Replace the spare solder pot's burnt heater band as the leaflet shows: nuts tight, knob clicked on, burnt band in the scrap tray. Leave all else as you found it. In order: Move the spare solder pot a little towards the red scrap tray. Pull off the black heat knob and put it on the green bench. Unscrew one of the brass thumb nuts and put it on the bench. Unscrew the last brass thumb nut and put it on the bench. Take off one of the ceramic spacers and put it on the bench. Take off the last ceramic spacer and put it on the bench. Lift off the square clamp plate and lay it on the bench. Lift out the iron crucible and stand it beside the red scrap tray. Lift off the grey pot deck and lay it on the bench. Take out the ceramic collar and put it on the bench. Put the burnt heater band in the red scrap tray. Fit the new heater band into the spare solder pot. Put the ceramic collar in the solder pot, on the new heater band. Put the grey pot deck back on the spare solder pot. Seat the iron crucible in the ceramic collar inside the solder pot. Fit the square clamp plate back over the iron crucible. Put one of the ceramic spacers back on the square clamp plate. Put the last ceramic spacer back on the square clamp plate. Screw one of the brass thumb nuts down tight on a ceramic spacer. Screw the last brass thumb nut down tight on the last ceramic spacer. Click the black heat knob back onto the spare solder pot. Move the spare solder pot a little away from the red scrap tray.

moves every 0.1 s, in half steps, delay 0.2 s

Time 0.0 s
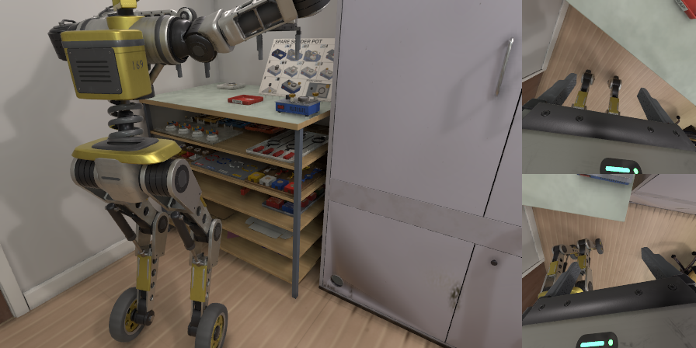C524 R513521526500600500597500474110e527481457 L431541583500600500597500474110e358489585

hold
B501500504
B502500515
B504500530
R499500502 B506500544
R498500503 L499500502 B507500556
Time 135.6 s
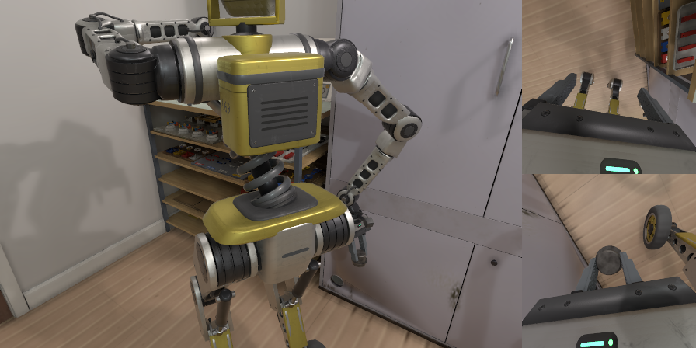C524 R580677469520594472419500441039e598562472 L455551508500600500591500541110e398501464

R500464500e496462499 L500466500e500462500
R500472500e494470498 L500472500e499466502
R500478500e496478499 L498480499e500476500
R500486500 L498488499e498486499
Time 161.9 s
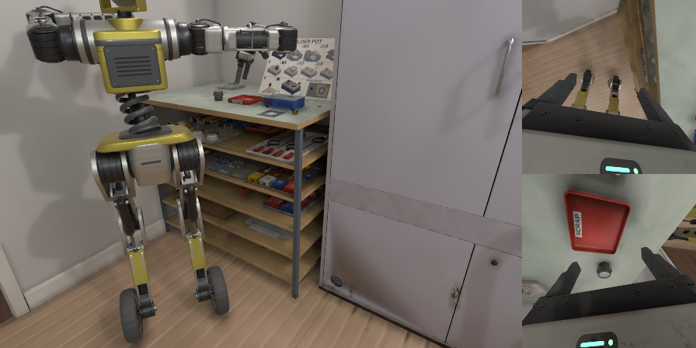C524 R477551624471595508475501403110e521507553 L364541606500600500593500536110e304489566

R599492441492522484500e498506432
R599492441492522484500e495506439
R599496441492522484500
R596500441490522484500e493474448
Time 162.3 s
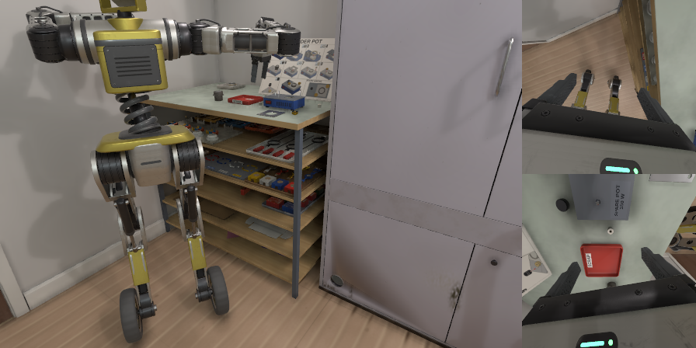C524 R498549611484598507460500408110e521509538 L364541606500600500593500536110e304489566

R585508448490522484500e492470458
R568514460491520485500
R539512477495512491500
R515504491
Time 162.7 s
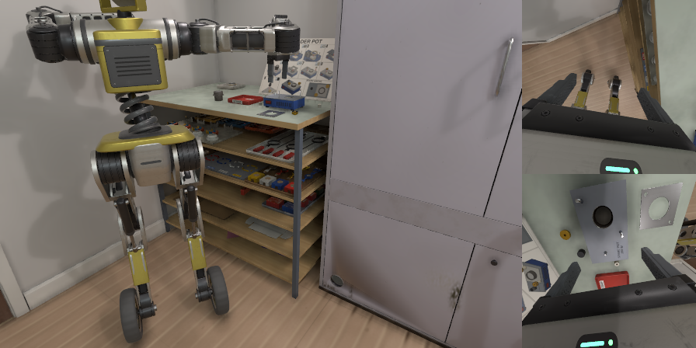C524 R518549599496600503446500416110e519506526 L364541606500600500593500536110e304489566

hold
hold
R497518500
R497538500499502502500
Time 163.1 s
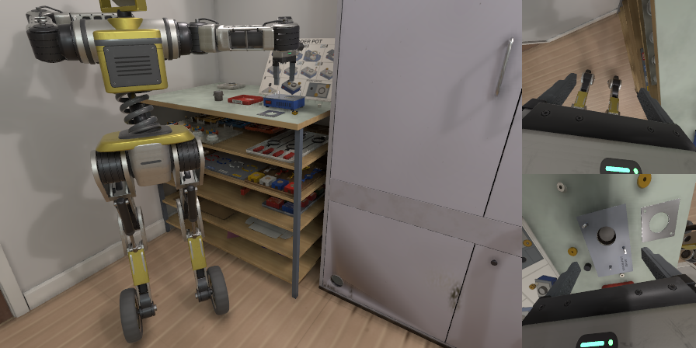C524 R523550596500600501442501419110e519505524 L364541606500600500593500536110e304489566

R500552500
R502556501
R500550500e500508500
R500538500e500512500 Le500504500
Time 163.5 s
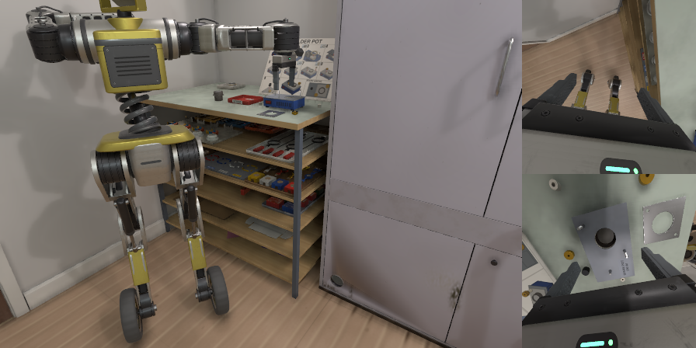C524 R523557596500600500441500419110e519505524 L364541606500600500593500536110e304489566

R500520500
hold
hold
hold
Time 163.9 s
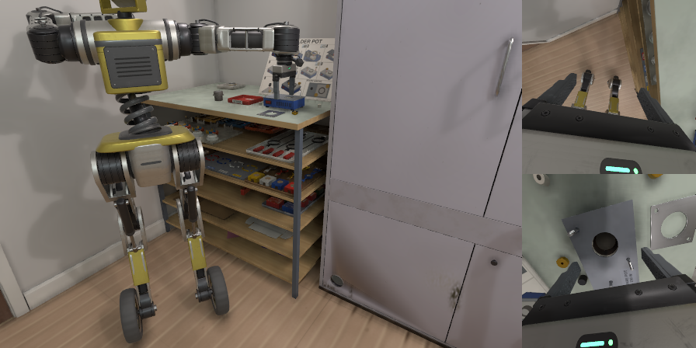C524 R523565596500600500441500419110e519507524 L364540606500600500593500536110e304489566

R500500500500500500460
R500500500500500500460
R500500500500500500460
R500500500500500500490
